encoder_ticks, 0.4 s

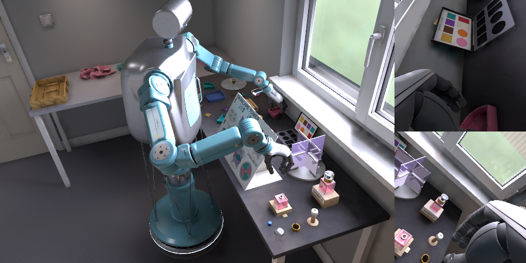R joints 47 62 -27 95 75 -73 -7, 520 -389 1062, 0 0 -100, 91 42 0, 21, tips 15 29 125, 21 65 126, 4 65 125. L joints 23 46 -28 73 54 -37 -26, 517 426 794, 10 20 -97, -91 42 -1, 40, tips 15 -19 124, 21 -74 126, 4 -75 126. Torso joints 370. Base. Camera 494 -1240 1844, -23 78 -58, 97 22 -8
2582,2758,1740,3129,2902,1222,1964,21,15,29,125,21,65,126,4,65,125,2309,2573,1732,2876,2660,1625,1757,40,15,-19,124,21,-74,126,4,-75,126,370,0,0,2048

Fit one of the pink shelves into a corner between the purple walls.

2581,2758,1741,3129,2902,1222,1964,21,16,29,125,21,65,126,4,65,125,2329,2545,1714,2801,2721,1645,1676,41,15,-19,124,21,-74,126,3,-75,126,370,0,0,2048
